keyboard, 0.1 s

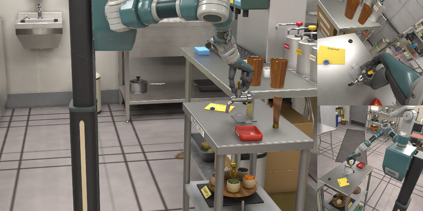R 315 524 1922, -1 100 -1, 84 1 54, 28, tips 17 23 125, 23 68 125, 6 66 126, -10 43 56, -22 42 51. Base. Camera 652, 0 30 96, 100 -1 0

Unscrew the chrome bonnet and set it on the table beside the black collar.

> r1 e6 z7 thumb -1 -5 -1 index 0 3 0 middle 0 5 -1
